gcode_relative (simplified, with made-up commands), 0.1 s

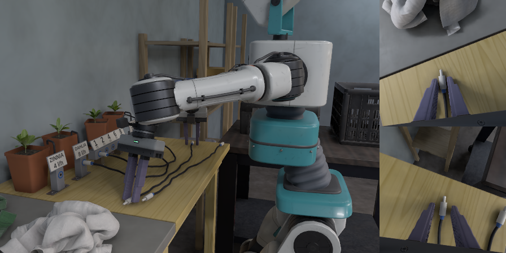R 430 -316 16, 7 -33 -94, -98 -22 0, 36. L 426 275 16, 8 33 -94, 97 -23 0, 20. Base. Camera 28 1024 413, 29 -93 -23, -95 -30 1

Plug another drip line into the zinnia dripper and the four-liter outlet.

T1 G91 G1 X0.0 Y0.0 Z0.0 A0.0 B0.0 C0.0 S0.0
T2 G91 G1 X0.0 Y0.0 Z0.0 A0.0 B0.0 C0.0 S2.6
